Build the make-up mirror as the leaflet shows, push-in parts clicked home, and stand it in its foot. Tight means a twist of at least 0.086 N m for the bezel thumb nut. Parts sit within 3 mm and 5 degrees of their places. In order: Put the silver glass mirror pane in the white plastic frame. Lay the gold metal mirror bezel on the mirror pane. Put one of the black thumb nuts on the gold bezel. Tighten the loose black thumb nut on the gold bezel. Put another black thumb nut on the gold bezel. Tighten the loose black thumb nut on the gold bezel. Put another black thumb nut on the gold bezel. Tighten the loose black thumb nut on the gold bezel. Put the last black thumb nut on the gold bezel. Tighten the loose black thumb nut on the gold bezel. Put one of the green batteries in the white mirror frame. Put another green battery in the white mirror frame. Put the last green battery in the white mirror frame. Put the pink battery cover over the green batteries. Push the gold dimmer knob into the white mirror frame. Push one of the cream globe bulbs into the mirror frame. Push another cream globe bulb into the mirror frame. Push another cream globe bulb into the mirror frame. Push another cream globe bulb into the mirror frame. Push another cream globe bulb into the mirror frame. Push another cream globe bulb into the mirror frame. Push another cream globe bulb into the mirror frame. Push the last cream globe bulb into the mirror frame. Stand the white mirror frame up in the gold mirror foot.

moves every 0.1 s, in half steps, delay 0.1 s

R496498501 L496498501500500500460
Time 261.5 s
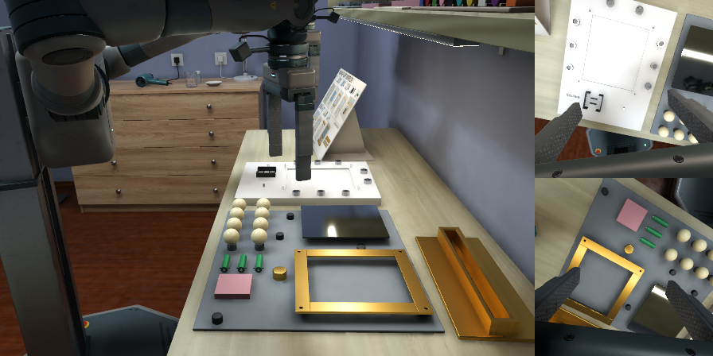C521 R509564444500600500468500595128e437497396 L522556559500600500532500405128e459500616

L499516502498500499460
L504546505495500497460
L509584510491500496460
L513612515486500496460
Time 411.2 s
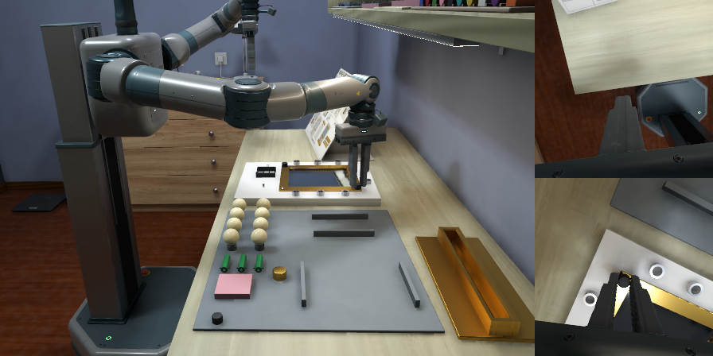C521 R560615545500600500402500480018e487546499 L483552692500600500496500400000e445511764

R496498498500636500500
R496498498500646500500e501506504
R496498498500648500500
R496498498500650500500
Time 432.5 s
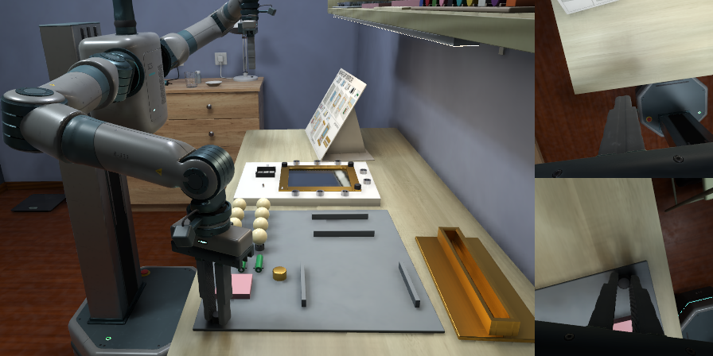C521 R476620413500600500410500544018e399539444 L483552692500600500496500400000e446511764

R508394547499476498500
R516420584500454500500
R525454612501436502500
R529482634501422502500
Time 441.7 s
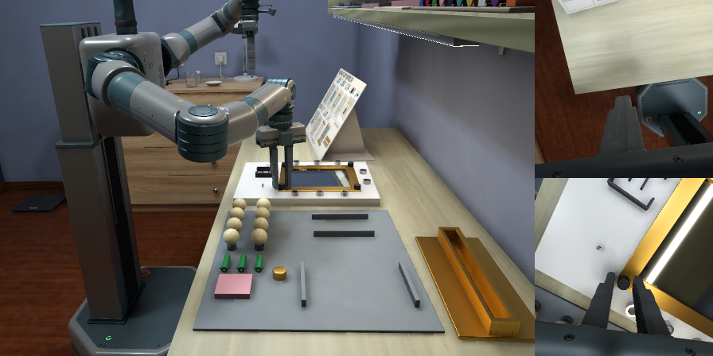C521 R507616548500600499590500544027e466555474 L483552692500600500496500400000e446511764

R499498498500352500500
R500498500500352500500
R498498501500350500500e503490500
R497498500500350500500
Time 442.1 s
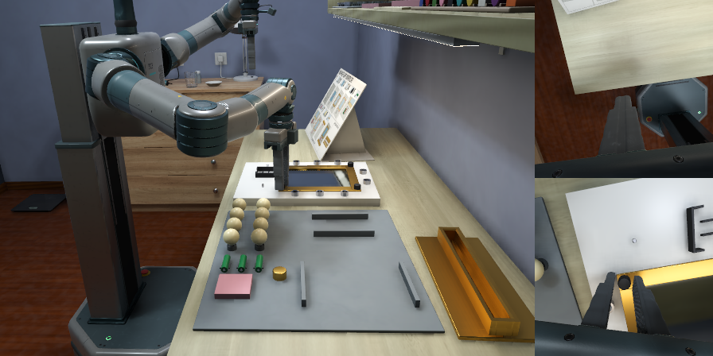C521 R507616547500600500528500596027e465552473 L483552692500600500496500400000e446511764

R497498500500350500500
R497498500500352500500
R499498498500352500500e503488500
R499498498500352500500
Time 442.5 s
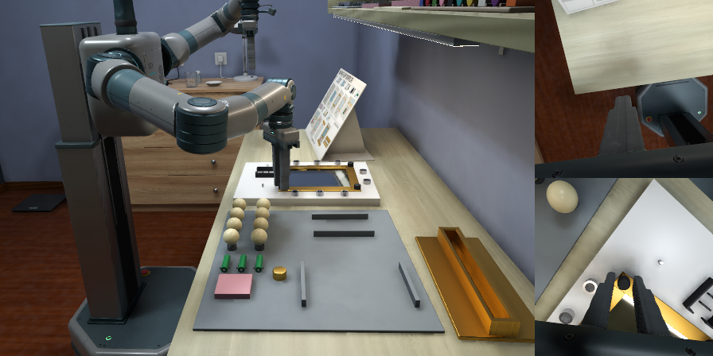C521 R507616547500600500446500584027e466551473 L483552692500600500496500400000e446511764

R499498498500350500500
R497498500500350500500
R497498500500350500500e503488500
R497498500500352500500
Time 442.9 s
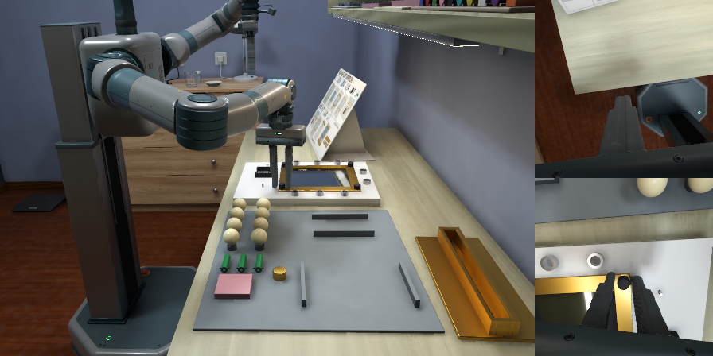C521 R507616547500600500401500516027e466549473 L483552692500600500496500400000e446511764

R499498498500352500500
R500498500500352500500
R500498500500350500500
R498498501500350500500e503488500
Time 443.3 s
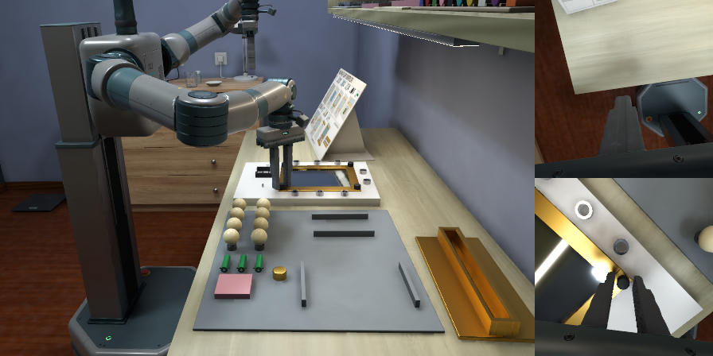C521 R507616547500600500422500437027e466547473 L483552692500600500496500400000e446512764

R497498500502350499500
R497498500502352499500
R499498498500352500500
R499498498500352500500
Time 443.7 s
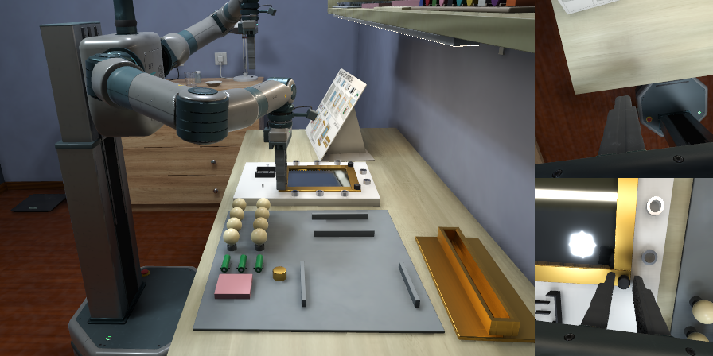C521 R507616547500600500496500400027e466546473 L483552692500600500496500400000e446511764

R499498498500352500500e503488500
R497498500500384500500
R497498500500430500484
R497498500500470500500
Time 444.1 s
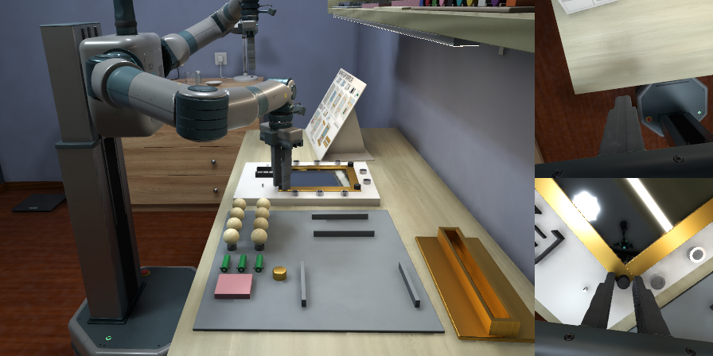C521 R507616547500600500569500428027e466544473 L483552692500600500496500400000e446512764

hold
hold
R497498500500502500500
R497498500500534500504
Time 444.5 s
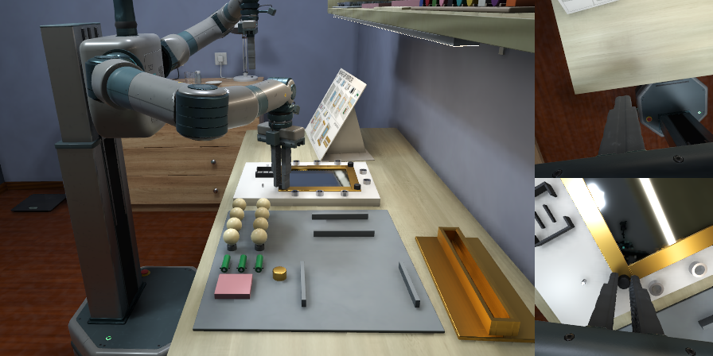C521 R507616547500600500578500437018e466544473 L483552692500600500496500400000e446512764

R497498500500580500500
R497498500500620500500
R499498498500640500500
R499498498500648500500
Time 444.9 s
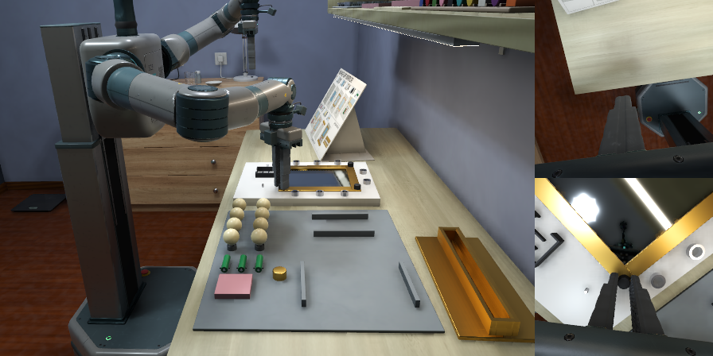C521 R507616547500600500552500415018e466545473 L483552692500600500496500400000e446512764

R499498498500650500500
R499498498500650500500e501502502
R499498498500650500500
R499498498500650500500
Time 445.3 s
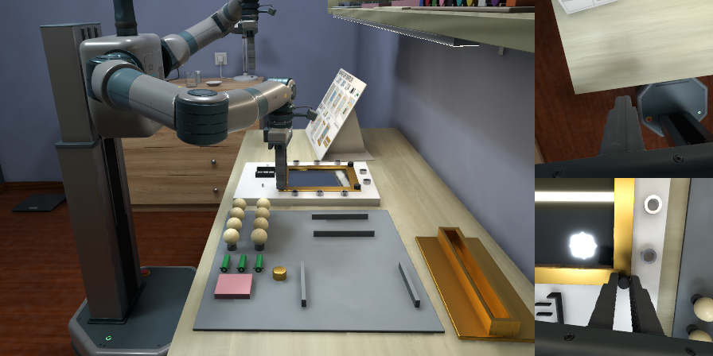C521 R507616548500600500472500404018e466547473 L483552692500600500496500400000e446512764

R499498498500650500500
R499498498500650500500
R499498498500650500500
R499498498500650500500
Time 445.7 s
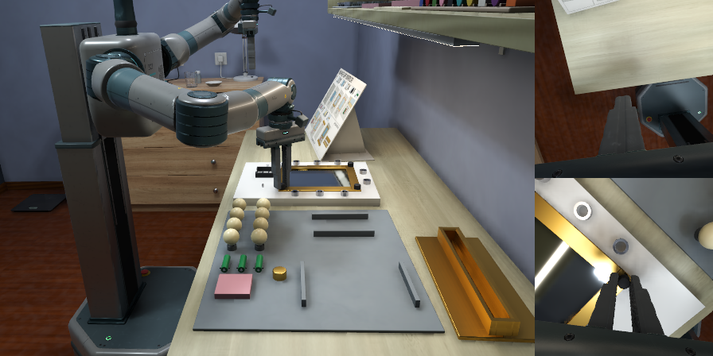C521 R507616548500600500409500458018e466548473 L483552692500600500496500400000e446512764

R498498497500650500500e501508504
R498498497500650500500
R498498497500650500500
R498498497500650500500e502506503
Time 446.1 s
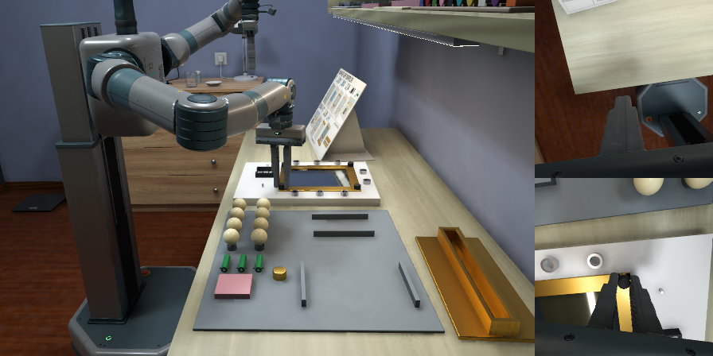C521 R507616548500600500408500540018e465549473 L483552692500600500496500400000e446511764

R496498498498650501500
R496498498501650502500
R496498498501650502500
R496498498500650500500
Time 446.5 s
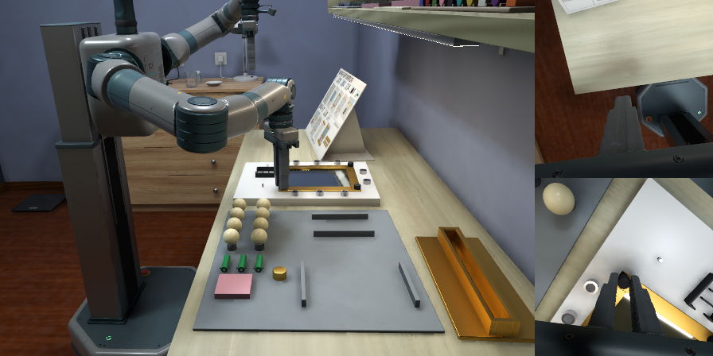C521 R507616548501600500470500595018e466551473 L483552692500600500496500400000e446512764

R496498498500650500500e501506502
R497498500500650500500
R497498500500650500500
R497498500500650500500
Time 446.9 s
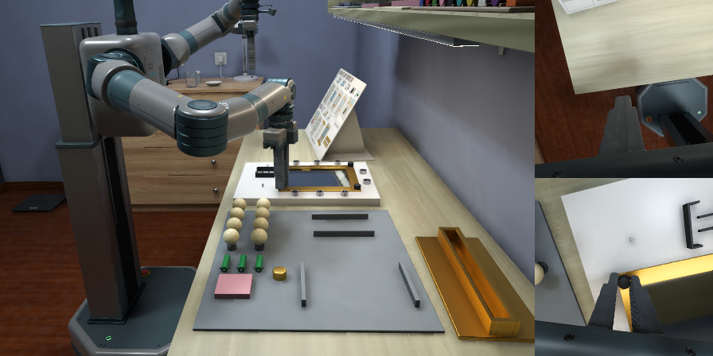C521 R507616547500600500551500586018e465552473 L483552692500600500496500400000e446512764

R497498500500632500500
R497498500500602500500
R497498500502574499500
R497498500502558499500
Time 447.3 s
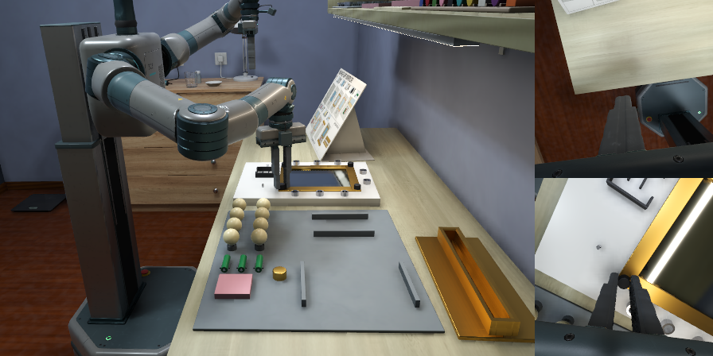C521 R507616547500600499596500527018e466554474 L483552692500600500496500400000e446512764

R497498500502552499500e499496498
R497498500500550500500
R497498500500546500500
hold
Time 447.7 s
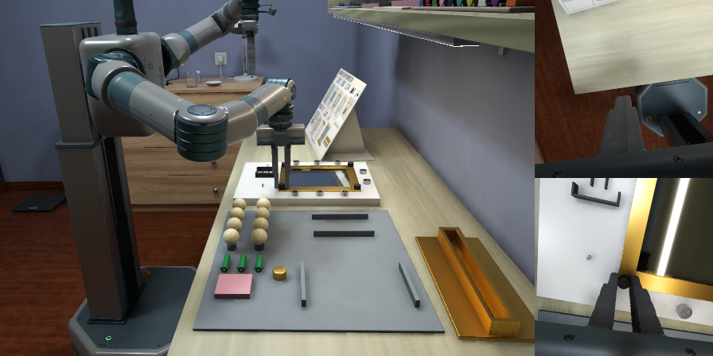C521 R507616547500600500600500495018e465554473 L483552692500600500496500400000e446511764

R497498500500516500500
hold
hold
hold
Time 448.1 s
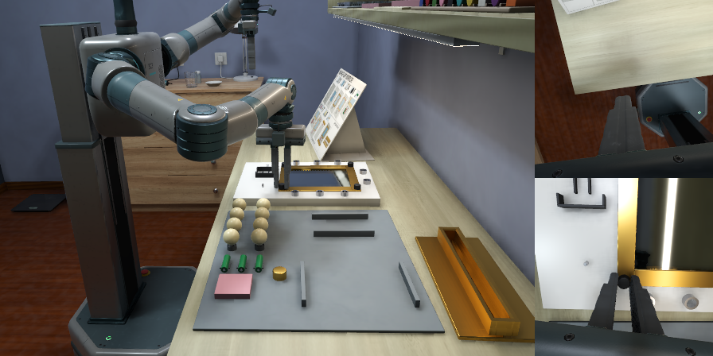C521 R507616547500600500598500481018e465555473 L483552692500600500496500400000e446511764

R497498500500452500510
R497498500500404500509
R497498500500368500500
R500498500500354500500
